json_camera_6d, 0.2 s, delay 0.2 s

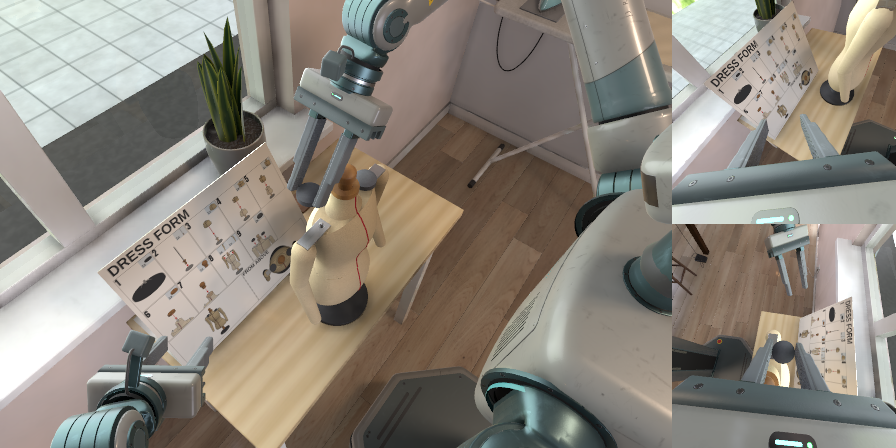R -42 -51 673, -37 82 44, -78 -53 33, 41. L -237 192 689, -2 -12 99, 100 2 2, 60. Base. Camera 948, 4 -58 -81
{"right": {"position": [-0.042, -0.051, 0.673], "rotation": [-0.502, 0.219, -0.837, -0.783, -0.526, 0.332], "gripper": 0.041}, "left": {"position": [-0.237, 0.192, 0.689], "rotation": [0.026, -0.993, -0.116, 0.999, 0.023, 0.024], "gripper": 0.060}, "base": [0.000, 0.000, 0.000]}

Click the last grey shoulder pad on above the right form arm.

{"right": {"position": [-0.029, -0.017, 0.692], "rotation": [-0.502, 0.217, -0.837, -0.785, -0.521, 0.336], "gripper": 0.031}, "left": {"position": [-0.237, 0.191, 0.689], "rotation": [0.025, -0.993, -0.115, 0.999, 0.023, 0.024], "gripper": 0.060}, "base": [0.000, 0.000, 0.000]}
